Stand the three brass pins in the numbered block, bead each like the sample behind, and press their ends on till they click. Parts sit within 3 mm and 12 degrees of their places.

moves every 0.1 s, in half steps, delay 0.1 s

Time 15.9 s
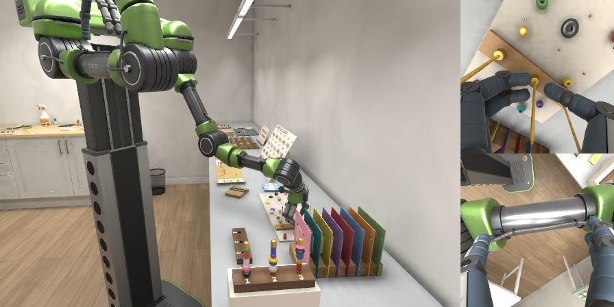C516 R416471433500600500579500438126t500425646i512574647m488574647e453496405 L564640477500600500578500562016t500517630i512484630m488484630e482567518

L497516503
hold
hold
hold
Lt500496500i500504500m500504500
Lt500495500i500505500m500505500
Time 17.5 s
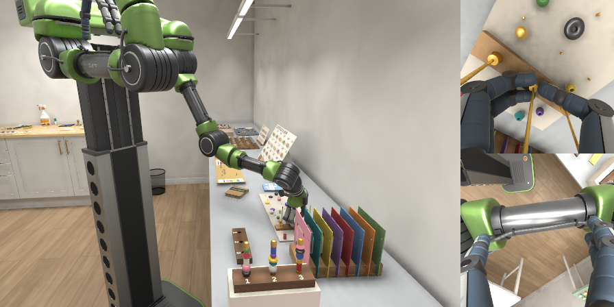C516 R416471433500600500579500438126t500425646i512574647m488574647e453496405 L564642477500600500578500562001t500509629i512491631m488491630e483567518

L497480500
L497460500
L499432501
L499412501
L499390501
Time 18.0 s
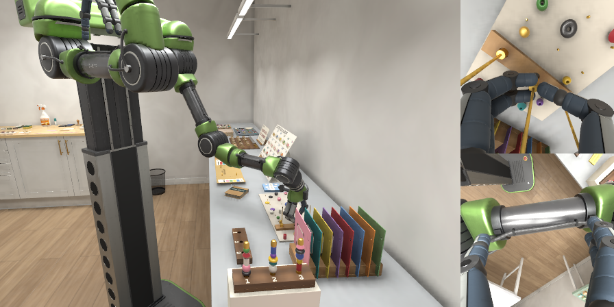C516 R416471433500600500579500438126t500425646i512574647m488574647e453496405 L564633477500600500578500562000t500509629i512492630m488491630e481568519

L493378496
L466400475499508501500
L434434451499516501500
L406474431501524501500
L391498420501528501500
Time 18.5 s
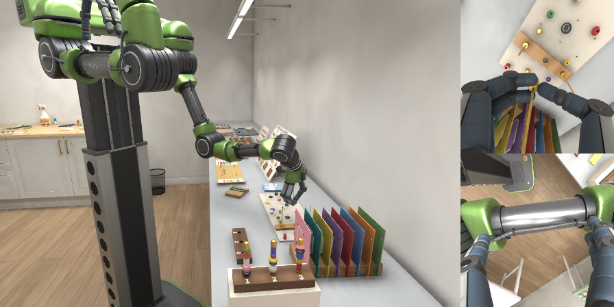C516 R416471433500600500579500438126t500425646i512574647m488574647e453496405 L555615470500600499582500557000t500509629i512492630m488491630e477570519

L387514416500530500500
L387524416500530500500
L387530416500530500500
L388534418499530501500
L390538419499532501500
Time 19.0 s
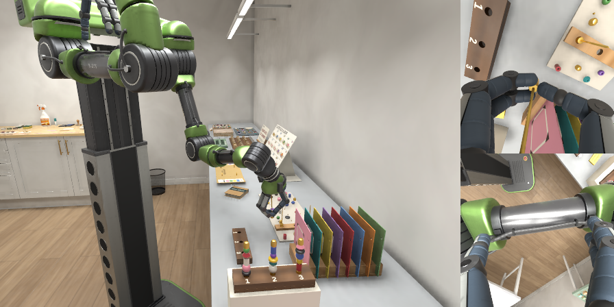C516 R415471433500600500579500438126t500425646i512574647m488574647e453496405 L534619454500600500592499539000t500509629i512492630m488491630e468572517

L391540420499532501500
L394544423500530500500
L403548428499526501500
L428554448499520501500
L457554470
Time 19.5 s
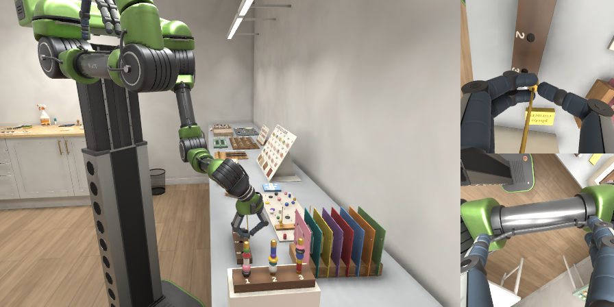C516 R415471433500600500579500438126t500425646i512574647m488574647e453496405 L513628437500600500598500519000t500509629i512492630m488491630e461572513

L482540490
hold
hold
hold
hold
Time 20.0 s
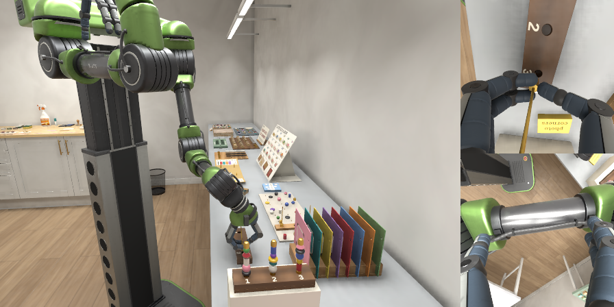C516 R415471433500600500579500438126t500425646i512574647m488574647e453496405 L509635434499600500599501515000t500509629i512492630m488491630e460572511

L499498501
L502500504499500504500
L506504508498500511500
L508508510496500513500
L506512508
L502512504
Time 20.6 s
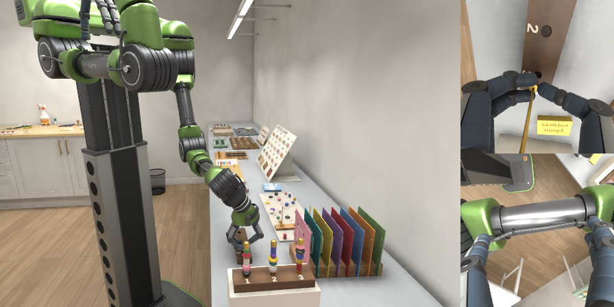C516 R415472433500600500579500438126t500425646i512574647m488574647e453496405 L510636435495600499599505515000t500509629i512492630m488491630e461572512

L499510504
L499506501
L499504501
L499504501
L499506501
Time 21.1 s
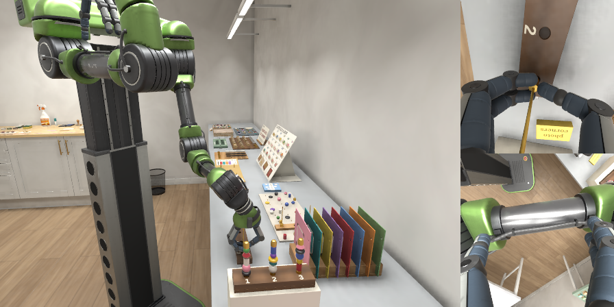C516 R415471433500600500579500438126t500425646i512574647m488574647e453496405 L510638435493600498599507515000t500509629i512492630m488491630e461572512

hold
L500504503
hold
hold
hold
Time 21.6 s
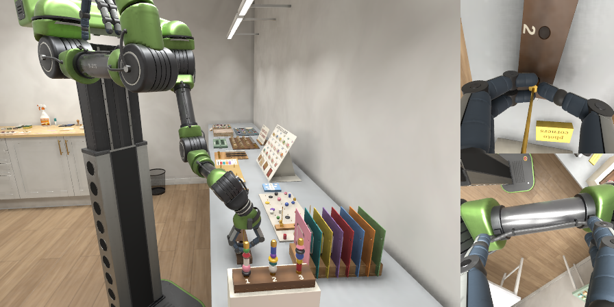C516 R415471433500600500579500438126t500425646i512574647m488574647e453496405 L510639435493600498599507515000t500509629i512492630m488491630e461571512

L499492501
L497484500
L494478497
L490482496
L491488498
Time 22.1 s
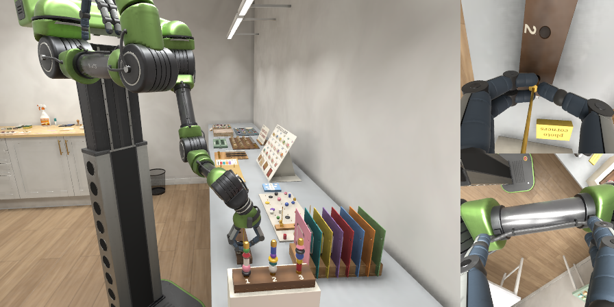C516 R415472433500600500579500438126t500425646i512574647m488574647e453496405 L510637435493600498599507515000t500509629i512492630m488491630e461572512

hold
hold
hold
L503500506501500499500
L509504508
L509506508
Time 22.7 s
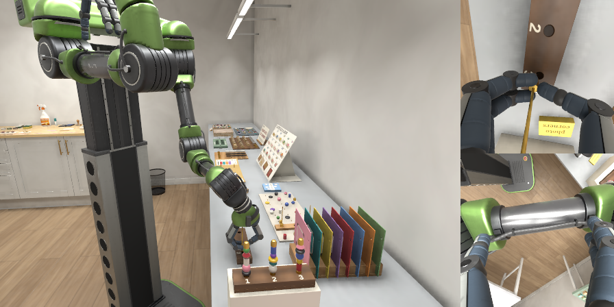C516 R415471433500600500579500438126t500425646i512574647m488574647e453496405 L509636434494600499599506515000t500509629i512492630m488491630e461572512

L503508506501500499500
L500506503
L499506501
L499504501
L499504501
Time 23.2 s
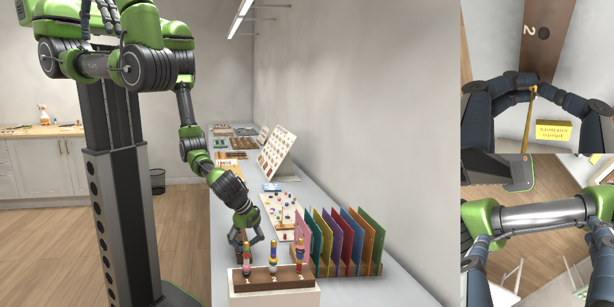C516 R415471433500600500579500438126t500425646i512574647m488574647e453496405 L510638435494600500599506515000t500509629i512492630m488491630e461571511

L499504501
L499506501
hold
hold
hold
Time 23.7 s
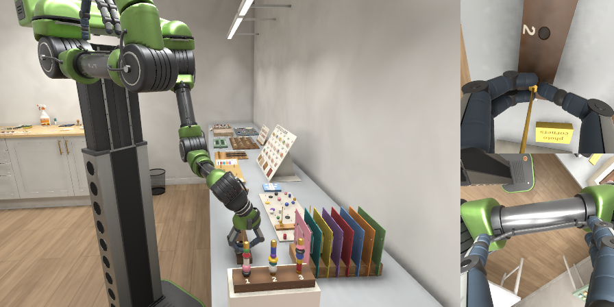C516 R415471433500600500579500438126t500425646i512574647m488574647e453496405 L510639435494600500599506515000t500509629i512492630m488491630e461571511

L500506503
L500510503
L500512503
Li500501499
Lt500501500i500499500m500499500
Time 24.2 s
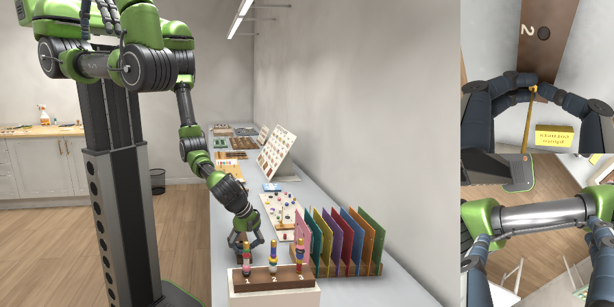C516 R415471433500600500579500438126t500425646i512574647m488574647e453496405 L510641435494600500599506515000t500508629i512492630m488491630e461571511

L499500501t500506500i500494500m500495500
Lt500509500i500492500m500493500
Lt500509501i500492500m500493500
Lt500508501
Lt500507501
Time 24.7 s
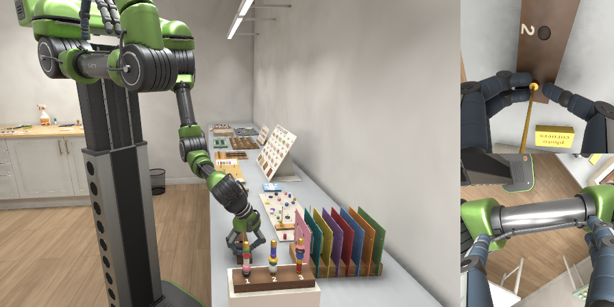C516 R415471433500600500579500438126t500425646i512574647m488574647e453496405 L510641435495600500599505515016t500516628i512484630m488484630e461571511

hold
Lt500504502
hold
hold
Lt500502502
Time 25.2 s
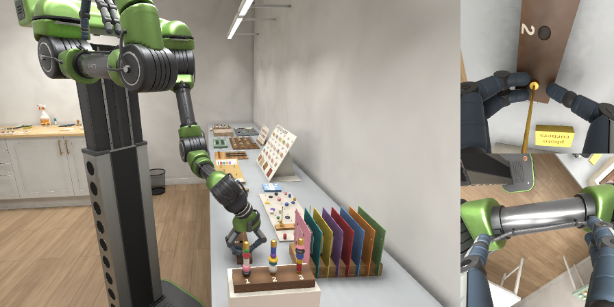C516 R415471433500600500579500438126t500425646i512574647m488574647e453496405 L510641435495600500599505515020t500519629i512483631m488483631e461571511

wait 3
Lt500501502
hold
L499494504
L497470503
L499440501
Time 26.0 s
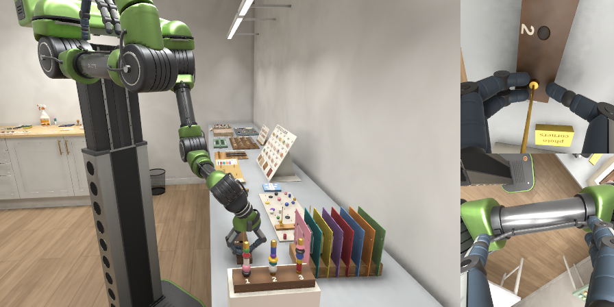C516 R415472433500600500579500438126t500425646i512574647m488574647e453496405 L510640435495600500599505515020t500520631i512483631m488483631e461571511

L499402501t500499499
L499378504
L499362504
L503362508500502500500t500498499i500501500m500501500
L518374519t500495498i500503499m500503499
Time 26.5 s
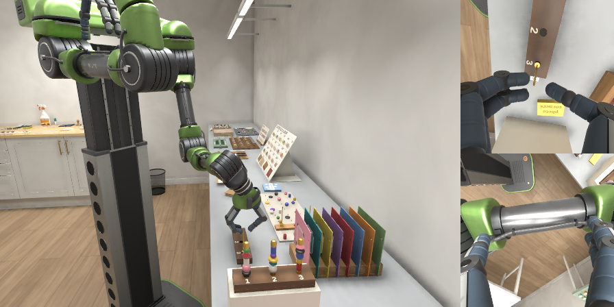C516 R415471433500600500579500438126t500425646i512574647m488574647e453496405 L510615435495600499599505515019t500519630i512483631m488483631e461571511

L537394539501504499500t500498499i500501500m500501500
L563422565501504499500t500500501
L582448585500506497500t500501501
L594468599501506496500
L598480603501506496500
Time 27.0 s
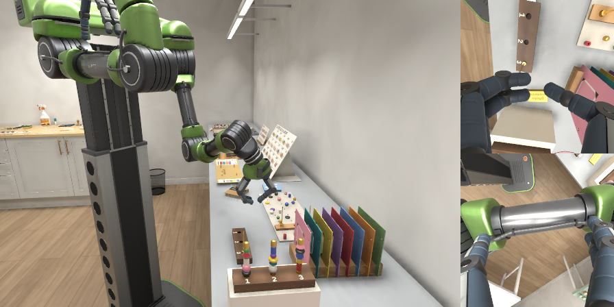C516 R415472433500600500579500438126t500425646i512574647m488574647e453496405 L521600446496600499599504512016t500517630i512484630m488484630e464572514

L600488601501506496500
L600496601501506496500
L598504600501506496500
L591514593500504494500
L570536574
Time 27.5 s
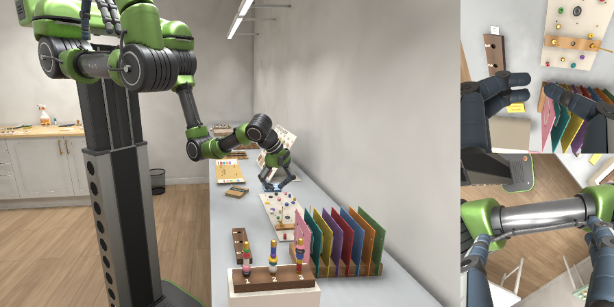C516 R415471433500600500579500438126t500425646i512574647m488574647e453496405 L542598467498600500600502508016t500517630i512484630m488484630e468574523

L545558549500502497500
L522576526
L506584511
L499590504
L497590500
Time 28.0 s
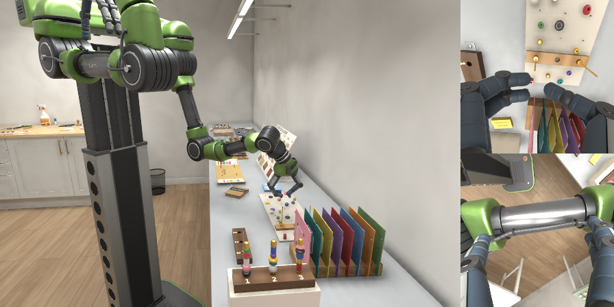C516 R416471433500600500579500438126t500425646i512574647m488574647e453496405 L550612476499600500600501507016t500517630i512484630m488484630e468575528

L497590500
L497588500
L496582502
L499566501
L499540501
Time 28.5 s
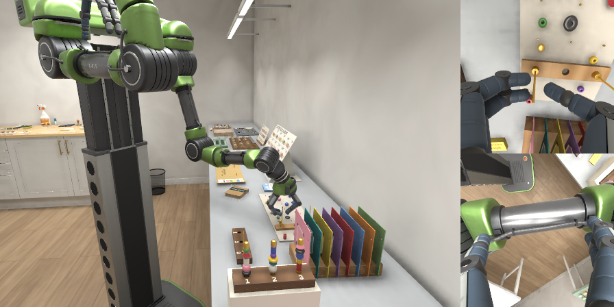C516 R416471433500600500579500438126t500425646i512574647m488574647e453496405 L550632476499600500600501507016t500517630i512484630m488484630e466576530

hold
hold
hold
L497512500
L497524500
